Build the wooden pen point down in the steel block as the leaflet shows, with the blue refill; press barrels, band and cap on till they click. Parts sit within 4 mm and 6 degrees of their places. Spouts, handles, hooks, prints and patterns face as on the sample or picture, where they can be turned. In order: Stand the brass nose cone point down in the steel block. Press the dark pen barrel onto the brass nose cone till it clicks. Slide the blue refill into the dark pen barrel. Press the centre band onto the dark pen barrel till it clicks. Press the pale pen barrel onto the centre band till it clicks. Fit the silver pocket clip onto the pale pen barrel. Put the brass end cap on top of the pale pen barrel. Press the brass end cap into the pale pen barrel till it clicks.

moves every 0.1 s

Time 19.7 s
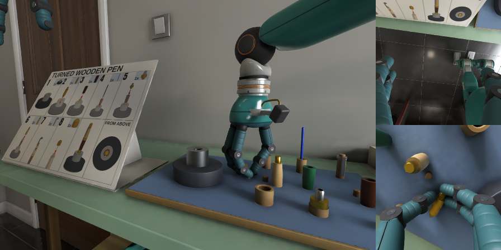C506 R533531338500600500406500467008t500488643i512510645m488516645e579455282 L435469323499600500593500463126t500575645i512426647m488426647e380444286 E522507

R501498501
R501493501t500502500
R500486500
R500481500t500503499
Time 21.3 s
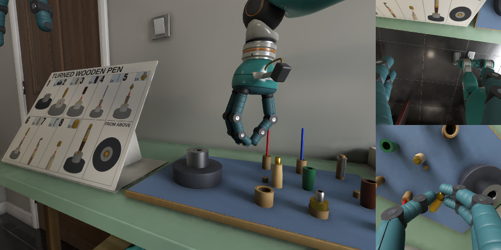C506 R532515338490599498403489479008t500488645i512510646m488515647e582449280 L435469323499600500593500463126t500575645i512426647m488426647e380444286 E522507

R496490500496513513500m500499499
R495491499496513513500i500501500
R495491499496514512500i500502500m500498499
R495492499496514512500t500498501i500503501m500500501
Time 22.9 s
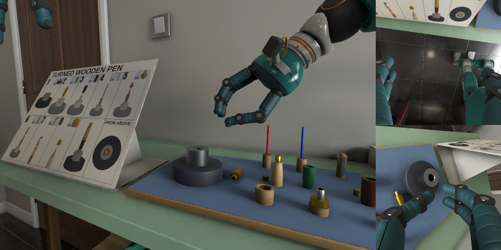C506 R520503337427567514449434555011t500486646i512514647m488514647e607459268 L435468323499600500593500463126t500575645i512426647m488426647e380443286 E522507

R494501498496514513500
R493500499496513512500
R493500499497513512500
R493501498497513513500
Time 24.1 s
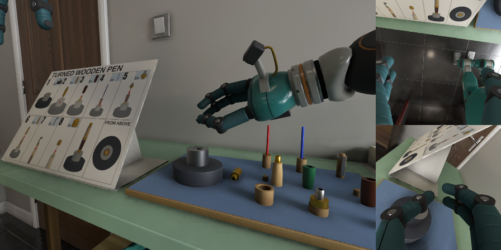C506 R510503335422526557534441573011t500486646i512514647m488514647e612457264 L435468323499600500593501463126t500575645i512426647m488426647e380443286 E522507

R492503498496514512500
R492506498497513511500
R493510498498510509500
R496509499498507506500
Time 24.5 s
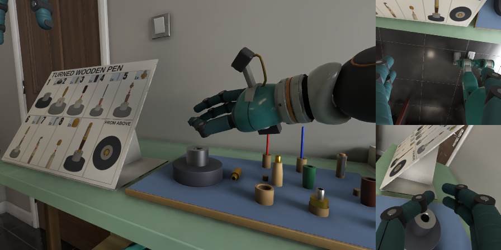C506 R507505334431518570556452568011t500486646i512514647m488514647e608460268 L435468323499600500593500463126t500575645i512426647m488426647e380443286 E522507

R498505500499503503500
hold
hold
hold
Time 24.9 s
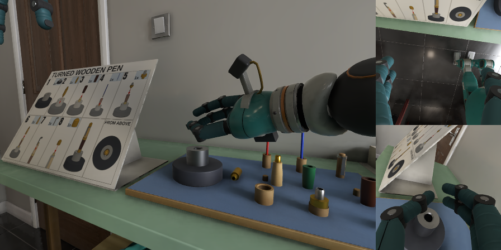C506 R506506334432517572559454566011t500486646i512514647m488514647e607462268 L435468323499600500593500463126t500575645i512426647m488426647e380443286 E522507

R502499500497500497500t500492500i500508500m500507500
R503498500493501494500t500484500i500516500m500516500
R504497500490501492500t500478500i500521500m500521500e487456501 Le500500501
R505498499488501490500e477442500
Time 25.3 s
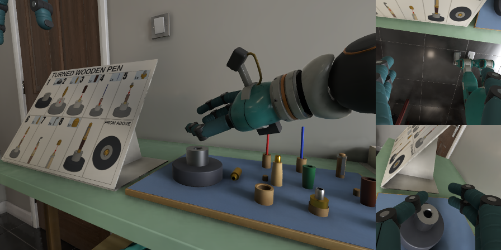C506 R508506334435528570556456570037t500472646i512526647m488526647e604450268 L435468323499600499593500463126t500575645i512426647m488426647e380444286 E522507

R506498500486501489500e464431498
R507498500485502488500e453429494
R507499501486502488500e451439491
R508499501486502488500e453451489
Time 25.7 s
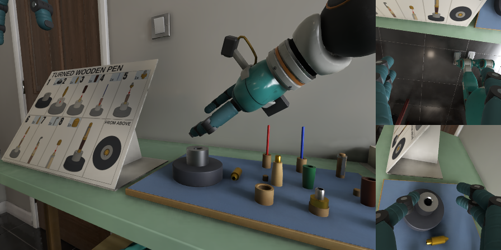C506 R511507334443553563551463578055t500463646i512535647m488535647e587423266 L435468323499600499593501463126t500575645i512426647m488426647e380444286 E522507

R508499501486502488500e459463489
R507501501485503488500
R507502501485502488500
R507503501485502488500
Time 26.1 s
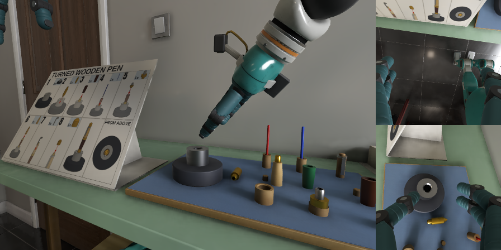C506 R514507334454572552548471583056t500463646i512535647m488535647e572411263 L435468323499600500593501463126t500575645i512426647m488426647e380444286 E522507

R507505501486502488500e480496502
R507507500486502488500e487503506
R508510500485502488500e492510510
R508512501485502488500e494515514
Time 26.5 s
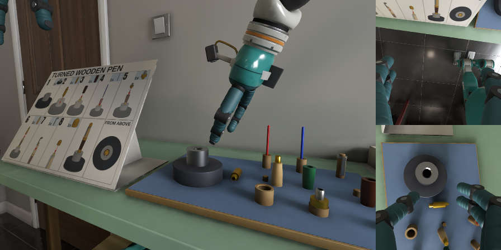C506 R519511334472590532546483587056t500463646i512535647m488535647e566412265 L435468323499600500593501463126t500575645i512426647m488426647e380444286 E522507

R508514501486501488500e496520517
R508516501486501488500e496524519
R508517501486502488500e492527520
R508515501487502489500e491526518
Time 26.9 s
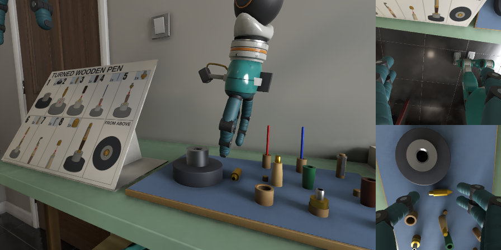C506 R523518334490599512545494589056t500463646i512535647m488535647e563422273 L435468323499600500593501463126t500575645i512426647m488426647e380444286 E522507

R507513500489502491500e492523514
R505509500492501494500e493517510
R502505500496500497500e496509505
hold
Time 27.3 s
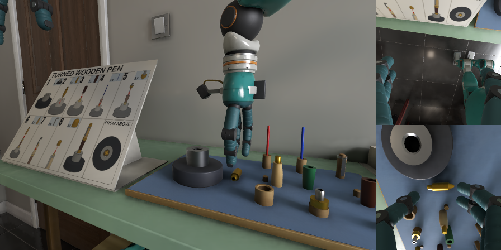C506 R525522334500600500546500589056t500463646i512535647m488535647e561429277 L435469323499600500593500463126t500575645i512426647m488426647e380444286 E522507

hold
hold
R500510499e503507503
R501519499e507514506
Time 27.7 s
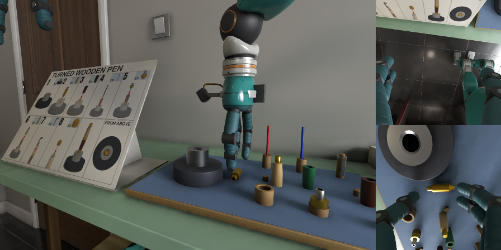C506 R525525334500600500546500589056t500463646i512535647m488535647e561430278 L435468323499600500593500463126t500575645i512426647m488426647e380444286 E522507

R501522500e509518507
R500518501e509517506
R500511500
hold
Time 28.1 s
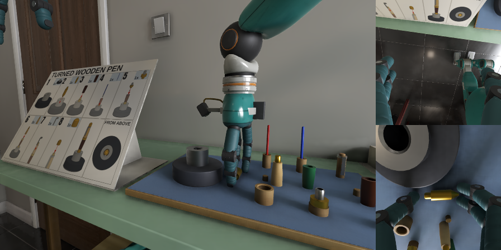C506 R525531334500600500546500589056t500463646i512535647m488535647e564437281 L435468323499600500593500463126t500575645i512426647m488426647e380444286 E522507

hold
Rt500504500i500496500m500495500
Rt500505500i500495500
Rt500505500i500495500m500494500
Rt500506500i500495500m500494500
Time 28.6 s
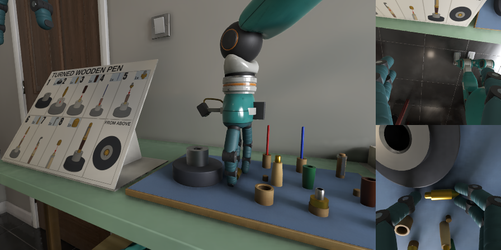C506 R525531334500600500546500589049t500466646i512532647m488531647e564437281 L435468323499600500593500463126t500575645i512426647m488426647e380444286 E522507

Rt500506500i500494500m500494500
R500501500t500506500i500494500m500494500
Rt500506500i500494500m500494500
Rt500501499i500494499m500494499
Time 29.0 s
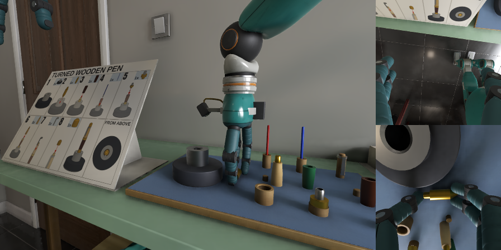C506 R525531334500600500546500589039t500470646i512526647m488526647e564437281 L435468323499600500593500463126t500575645i512426647m488426647e380444286 E522507

Ri500494499m500493499
Rt500501499i500494499m500493499
Rt500501500i500494500
Rt500501500m500494500
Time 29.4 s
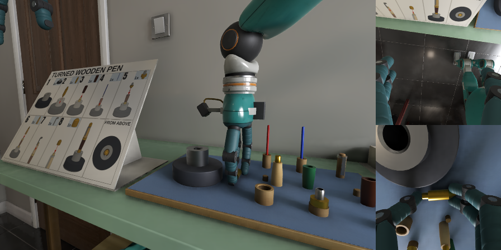C506 R525531334500600500546500589038t500468646i512523647m488523647e564437281 L435468323499600500593500463126t500575645i512426647m488426647e380444286 E522507

Rt500501500i500494500m500493500
Ri500493499m500493499
Rt500501500i500493499m500492499
Ri500492499m500491499
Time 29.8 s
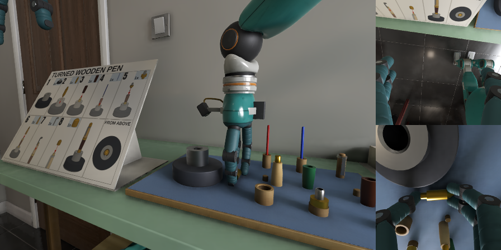C506 R525531334500600501546500589037t500466646i512520648m488520648e564437281 L435468323499600500593500463126t500575645i512426647m488426647e380444286 E522507

hold
Rt500501499i500492499m500491499
Ri500492499m500491498
Ri500492498m500490498
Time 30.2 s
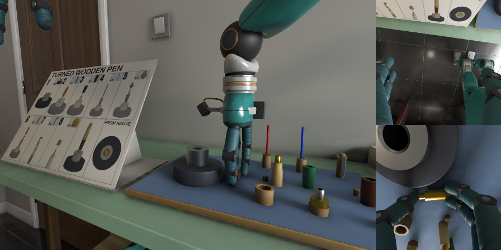C506 R525531334500600501546499589037t500463646i512517648m488517648e564437281 L435468323499600500593500463126t500575645i512426647m488426647e380444286 E522507

Rt500501499i500491498m500491498
Rt500501500m500491499
Rt500501500i500492499
Rt500501500i500492499m500491499
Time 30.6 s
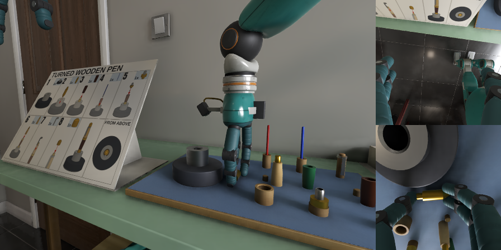C506 R525530334500600501546499589037t500459646i512514648m488514649e564437281 L435468323499600500593500463126t500575645i512426647m488426647e380444286 E522507

Rt500501500i500492499m500490498
Rt500501500i500491498
Rt500505499i500494497m500493497
Rt500510499i500493496m500492496
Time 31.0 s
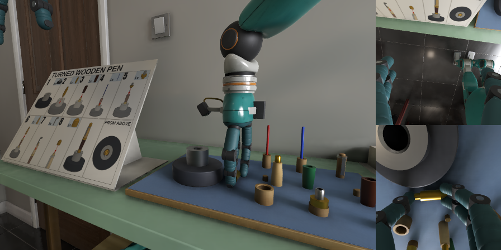C506 R525530334500600501546499589037t500457646i512510648m488511648e564437280 L435468323499600500593500463126t500575645i512426647m488426647e380444286 E522507

R500502500t500513498i500491495m500491495
R502500507499506500500i500491496m500491496
R504499515500512500500
R506499519500514500500i500492497e501516505
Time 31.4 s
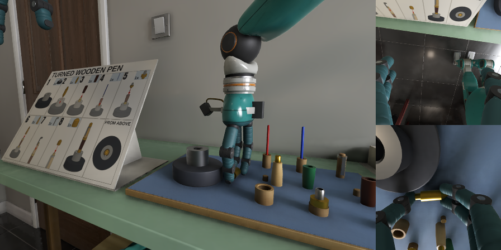C506 R526531337500600500553500585035t500458645i512510647m488510647e563439281 L435468323499600500593500463126t500575645i512426647m488426647e380444286 E522507

R506500520500515501500e500518506
R507500521500516500500
R506500520500516500500
R504501519501514500500
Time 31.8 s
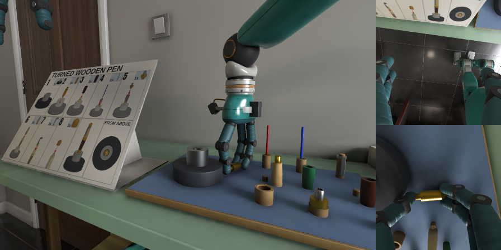C506 R529531347500600500574501568035t500458645i512510647m488510647e561447284 L435468323499600500593501463126t500575645i512426647m488426647e380444286 E522507

R505501517501513500500t500510499i500493497m500493497
R504500510500508500500t500509500i500501499m500501499
Rt500506500i500515500m500515500
Rt500505500i500520500m500524500
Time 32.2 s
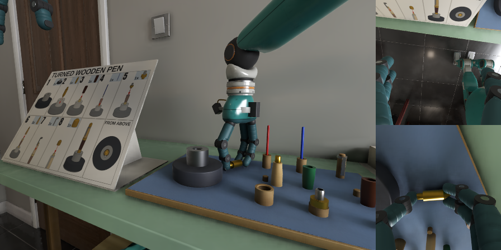C506 R530531351500600500580501560039t500462646i512518647m488517647e558451285 L435468323499600500593501463126t500575645i512426647m488426647e380444286 E522507

Ri500523499m500523499
Ri500520498m500520498
Ri500516498m500514498
Rm500510499
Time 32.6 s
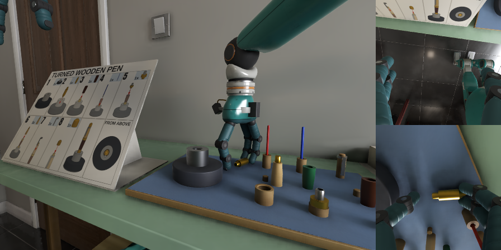C506 R530531351500600500580500561060t500463645i512540646m488540646e559451285 L435468323499600500593500463126t500575645i512426647m488426647e380444286 E522507

R500498500t500504500i500499500m500499500
R500490501500497500500t500512500i500489501m500489501
R499483500500493500500t500512500i500488501
R499487500500488500500t500510500i500488501m500488501
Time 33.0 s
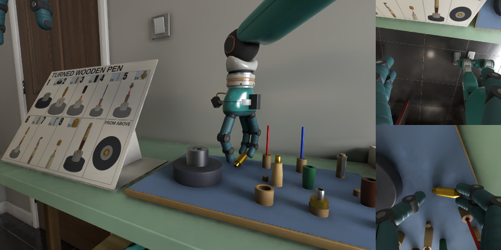C506 R530526351500600500575500566042t500473645i512533646m488533646e559449285 L435468323499600500593500463126t500575645i512426647m488426647e380444286 E522507

R499494499500483500500i500488500m500488500
R500499500500481500500i500498500m500498500
R500499500500481499500t500507498i500497499m500496499
R500499500500481499500t500510497i500495498m500495498
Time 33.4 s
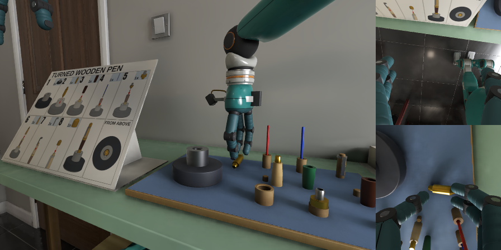C506 R530525351500600500553500585030t500479645i512526646m488526646e560449285 L435468323499600500593500463126t500575645i512426647m488426647e380444286 E522507

R500499499500481500500i500494499
R500500499500481500500
R500500500500481500500t500493502i500503501m500503501
R499500500500482500500t500491503i500500501m500500502e498500501
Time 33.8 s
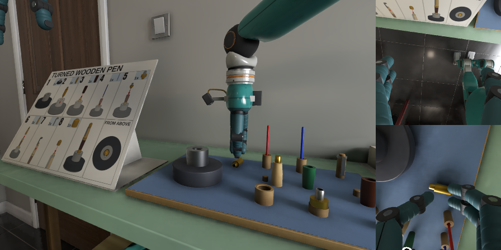C506 R530525351500600500529500596020t500485643i512522645m488522645e561450285 L435468323499600500593500463126t500575645i512426647m488426647e380444286 E522507

R499500500500482500500
R499500499500481500500
R500499499500481499500m500499500
R500500499499481499500
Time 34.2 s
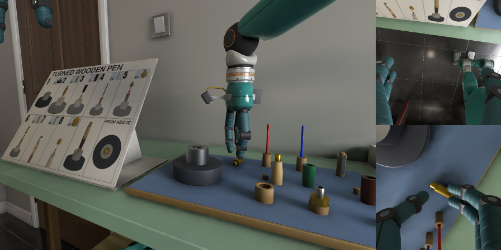C506 R530524351500600500501500600028t500477646i512522646m488522647e562449285 L435468323499600500593500463126t500575645i512426647m488426647e380444286 E522507

R499500500499481500500
R499501500500481500500
R500500500500481500500
R500500499500481500500e501499500
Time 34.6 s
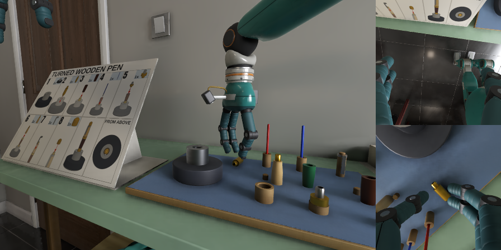C506 R530524350500600500468500595028t500477646i512522646m488522647e562451285 L435468323499600500593500463126t500575645i512426647m488426647e380444286 E522507

R500500500500482500500
R499500500500482500500
R499502499500481500500
R500500500500482500500
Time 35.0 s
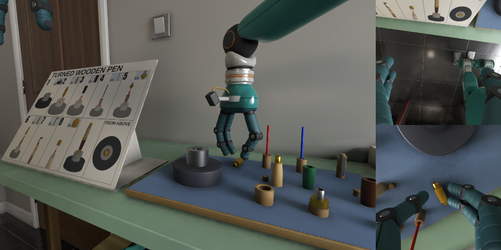C506 R529525350500600500443500582028t500477646i512522646m488522647e563452285 L435469323499600499593501463126t500575645i512426647m488426647e380444286 E522507

R500500500500483499500
R499500499500486499500
R499500499500489500500
Re500498500
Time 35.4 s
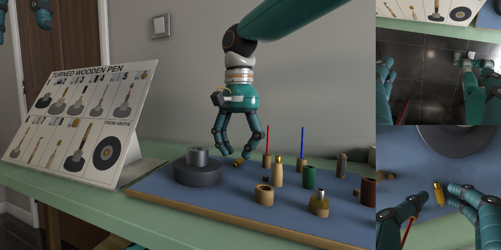C506 R529525350500600500429500570028t500477646i512522646m488522647e563453285 L435469323499600500593500463126t500575645i512426647m488426647e380444286 E522507

hold
R500500500500500500500
hold
R500500500500499500500
R500501501500495500500
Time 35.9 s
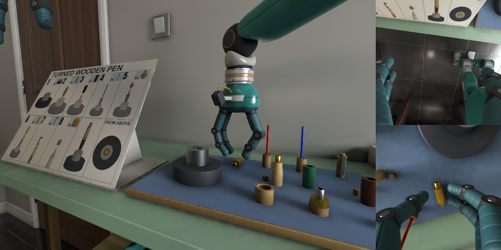C506 R529525350500600500427500569028t500477646i512522646m488522647e563452285 L435468323499600500593500463126t500575645i512426647m488426647e380444286 E522507

R500503501500490500500
R500504500500487500500
R501504500500485499500
R501506501500486499500
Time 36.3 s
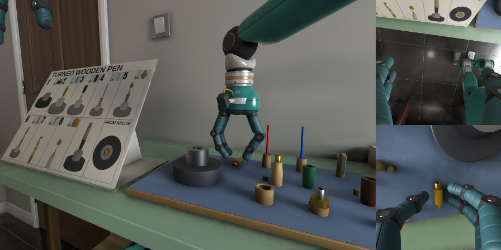C506 R529526350500600500416500554028t500477646i512522646m488522647e563453285 L435468323499600500593500463126t500575645i512426647m488426647e380444286 E522507

R500509501500488500500
R500511500500493500500
R500511500
hold
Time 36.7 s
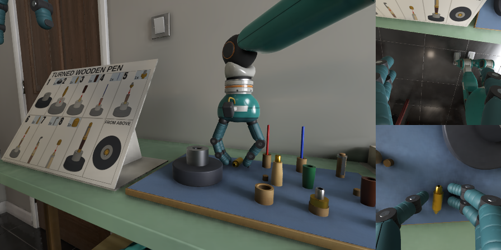C506 R529530350500600500410500544028t500477646i512522646m488522647e563457286 L435468323499600500593500463126t500575645i512426647m488426647e380444286 E522507

R500502500
Rt500505500i500496500m500495500
hold
Rt500505500
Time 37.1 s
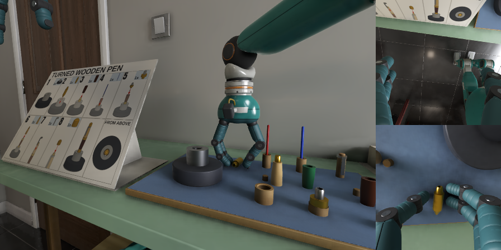C506 R530531350501600500410500544023t500479646i512519646m488518647e563457286 L435468323499600500593501463126t500575645i512426647m488426647e380444286 E522507

Rt500506500i500496500m500495500
Rt500506499i500496500m500495500
Rt500507499i500496500m500495500
Rt500507499i500496500m500495500
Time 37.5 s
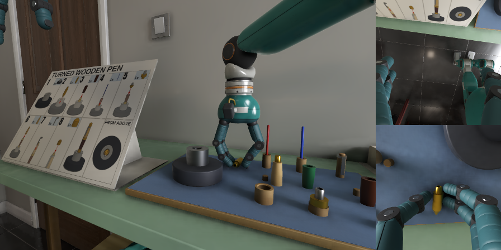C506 R530531350501600500410501544015t500482646i512515646m488513647e563457286 L435468323499600500593501463126t500575645i512426647m488426647e380444286 E522507

Ri500496500m500495500
Rt500506500i500496501m500495500
Rt500502499i500496500m500500499
Rt500503499i500499500m500498499
